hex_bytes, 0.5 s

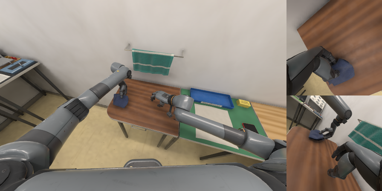R 89 549 377, -20 95 24, -64 -31 70, 39, tips 17 19 124, 26 75 125, 6 75 125, -15 75 121. L -161 589 460, -13 72 -68, -12 -70 -71, 18, tips 17 -30 124, 25 -65 124, 6 -65 125, -14 -65 121. Base. Head -2 52. Camera 1442, 0 78 62, 100 0 0

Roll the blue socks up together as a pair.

8008008008008008009748008008008008008008008008008008008007F290574ABC673E9268FC7EF8668018027B48068007A88007F1793801800800800800800
